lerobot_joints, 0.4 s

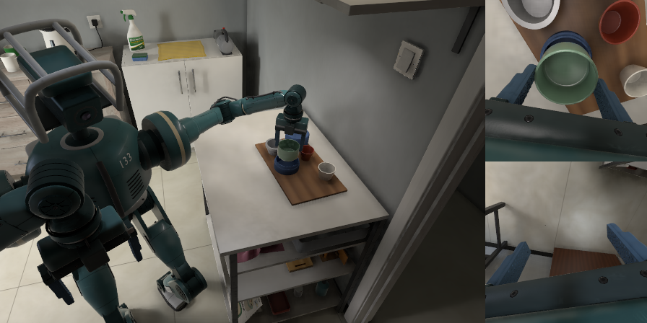R joints 116 26 -75 89 -64 115 -108, 404 -101 329, 0 0 -100, 0 100 0, 110. L joints -60 62 88 97 78 -115 -83, 184 638 122, 0 0 -100, 87 50 0, 82. Torso joints 255. Base. Camera 768 -99 812, -58 50 -64, 65 76 0
{"right_j1.pos": 116.2, "right_j2.pos": 26.5, "right_j3.pos": -75.0, "right_j4.pos": 89.5, "right_j5.pos": -64.3, "right_j6.pos": 115.2, "right_j7.pos": -108.0, "right_grip.pos": 100, "left_j1.pos": -60.3, "left_j2.pos": 62.3, "left_j3.pos": 87.5, "left_j4.pos": 97.0, "left_j5.pos": 78.3, "left_j6.pos": -115.4, "left_j7.pos": -82.9, "left_grip.pos": 74, "t1.pos": 254.7, "forward.pos": 0.0, "left.pos": 0.0, "turn_left.pos": 0.0}

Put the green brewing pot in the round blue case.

{"right_j1.pos": 116.2, "right_j2.pos": 26.5, "right_j3.pos": -75.0, "right_j4.pos": 89.5, "right_j5.pos": -64.3, "right_j6.pos": 115.2, "right_j7.pos": -108.0, "right_grip.pos": 100, "left_j1.pos": -59.2, "left_j2.pos": 61.2, "left_j3.pos": 84.7, "left_j4.pos": 97.6, "left_j5.pos": 77.4, "left_j6.pos": -113.6, "left_j7.pos": -83.0, "left_grip.pos": 65, "t1.pos": 254.8, "forward.pos": 0.0, "left.pos": -0.1, "turn_left.pos": 0.0}
